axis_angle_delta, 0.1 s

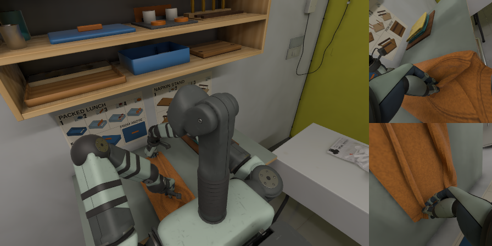R 665 -93 29, 36 -49 -79, 8 86 -50, 0, tips 14 36 105, 17 48 105, 3 40 106, -11 39 102. L 371 -27 40, -3 4 -100, -69 72 5, 0, tips 12 -32 106, 18 -41 105, 3 -41 106, -11 -38 103. Base. Camera -167 189 800, 72 -42 -55, -53 -84 -6

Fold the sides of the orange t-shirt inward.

right position: 0.0 0.0 0.0; rotation: -0.68 -0.42 0.60 0.8; thumb: 0.0 1.7 -0.7; index: 0.0 -0.8 -0.3; middle: 0.1 -0.7 -0.4; ring: 0.0 0.1 0.0
left position: 0.0 0.1 0.0; thumb: 0.2 -2.0 -0.8; index: -0.2 1.1 -0.5; middle: 0.0 0.4 -0.2; ring: 0.0 0.0 0.0
base: 0.0 0.0 0.0
